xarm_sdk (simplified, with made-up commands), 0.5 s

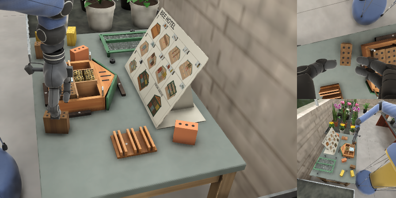R 438 -578 95, -1 1 -100, 42 91 0, 48, tips 0 -36 159, 15 34 160, -15 34 160. Base. Camera 281 -1409 754, 40 69 -60, 89 -45 7
arm.set_servo_cartesian([437.6, -577.7, 94.7, 179.7, -0.6, 154.9])
arm.set_gripper_position(269)
arm.move_thumb(0.0, -36.4, 158.7)
arm.move_index(15.2, 34.4, 160.3)
arm.move_middle(-15.2, 34.3, 159.9)
base.move(0.0, 0.0, 0.0)

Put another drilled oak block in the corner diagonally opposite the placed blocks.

arm.set_servo_cartesian([437.7, -579.5, 82.9, 179.7, -0.5, 154.7])
arm.move_thumb(0.0, -36.5, 158.7)
arm.move_index(15.2, 34.9, 160.7)
arm.move_middle(-15.2, 34.4, 160.3)
base.move(-0.1, -0.1, 0.0)
